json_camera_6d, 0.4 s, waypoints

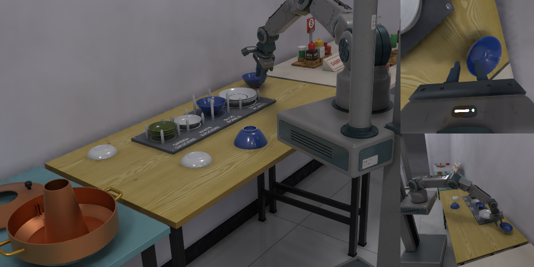R 256 -242 2148, -6 69 72, -30 -70 65, 34. Base. Camera 679, -8 -92 -38
{"arm": {"position": [0.256, -0.242, 2.148], "rotation": [-0.953, 0.179, -0.246, -0.299, -0.703, 0.646], "gripper": 0.034}, "base": [0.000, 0.000, 0.000]}

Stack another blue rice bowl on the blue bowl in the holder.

{"arm": {"position": [0.255, -0.230, 2.159], "rotation": [-0.953, 0.179, -0.246, -0.298, -0.704, 0.644], "gripper": 0.034}, "base": [0.000, 0.000, 0.000]}
